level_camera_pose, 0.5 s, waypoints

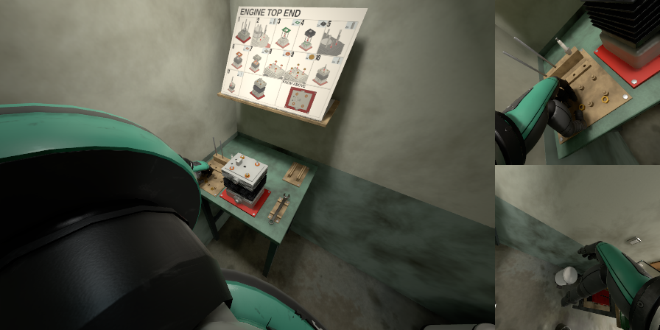R 576 147 -108, 0 100 0, 68 0 73, 96, tips 15 -12 123, 21 106 124, 4 106 125, -13 107 122, -28 104 102. L -210 627 517, 0 100 0, -61 0 -79, 11, tips 18 -28 106, 18 -65 107, 6 -43 74, -10 -40 65, -22 -39 59. Base. Head 43 45. Camera 640, 0 71 70, 100 1 0
R644537223500600500568500573096t500500500i500500500m500500500r500500500l500500500 L447657379500600500439500421011t500500500i500500500m500500500r500500500l500500500 B500500500 E500500

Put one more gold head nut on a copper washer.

L447658379500600500439500421012t500500501i500499500m500500501l501500500
